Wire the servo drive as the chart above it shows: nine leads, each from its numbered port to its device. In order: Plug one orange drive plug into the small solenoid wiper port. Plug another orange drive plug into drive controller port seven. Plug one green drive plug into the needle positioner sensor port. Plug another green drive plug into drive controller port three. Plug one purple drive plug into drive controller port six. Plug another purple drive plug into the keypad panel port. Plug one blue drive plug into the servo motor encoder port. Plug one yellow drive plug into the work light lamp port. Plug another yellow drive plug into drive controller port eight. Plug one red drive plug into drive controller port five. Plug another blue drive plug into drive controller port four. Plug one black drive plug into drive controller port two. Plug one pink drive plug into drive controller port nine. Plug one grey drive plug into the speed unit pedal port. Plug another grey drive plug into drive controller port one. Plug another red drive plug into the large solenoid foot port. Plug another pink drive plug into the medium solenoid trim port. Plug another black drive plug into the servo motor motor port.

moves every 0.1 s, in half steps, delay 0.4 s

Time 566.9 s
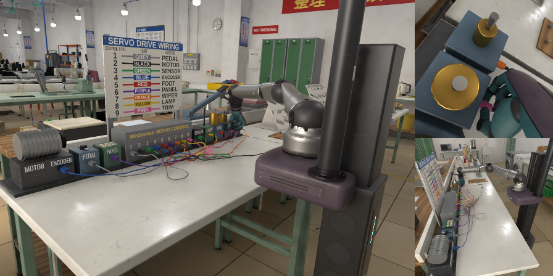C515 R534599636466592481566538565001t515535605i518557608m507545563r490543556l478542551e576534547

R484498496500498500500
hold
R486498497500496500500
R493498497501492503500
R498498495503490503500
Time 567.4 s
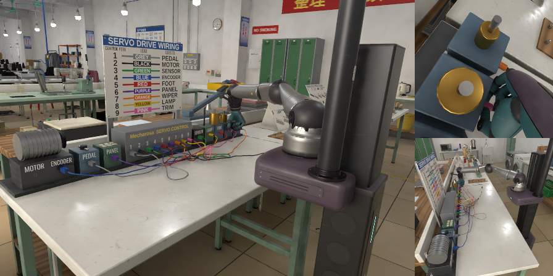C515 R534599636466592481566538565001t514536605i518557608m507545563r490543556l478542551e575534547

R502500494503488503500
R502500494503490503500
hold
hold
hold
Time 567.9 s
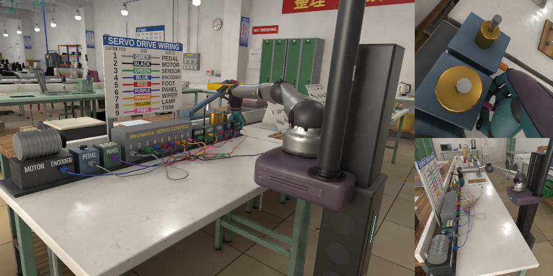C515 R534599636466592480563538568001t516535605i519557608m507545563r490543556l478542551e578533547

R500498496500498500500
hold
hold
R499498497
R498498499t503516492i503483489
